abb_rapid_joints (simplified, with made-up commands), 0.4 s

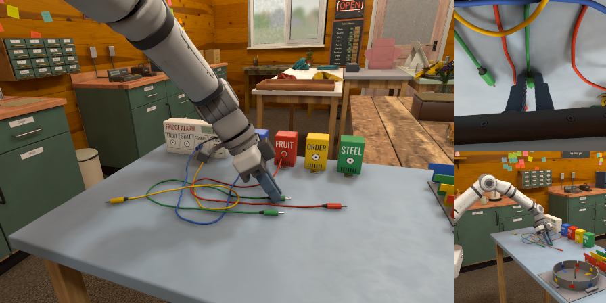R joints -14 47 82 -40 49 100, 731 51 17, 26 -44 -86, 87 50 1, 11. Torso joints 383. Camera 290 -189 312, 72 59 -37, 62 -78 -4
MoveAbsJ [-13.6,47.0,81.5,-39.7,49.2,99.6], v10, fine, tool0;
g_MoveTo 10.8;
Set_torso [382.9];

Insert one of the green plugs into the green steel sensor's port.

MoveAbsJ [-13.6,47.1,81.4,-39.6,49.3,99.6], v10, fine, tool0;
g_MoveTo 0.0;
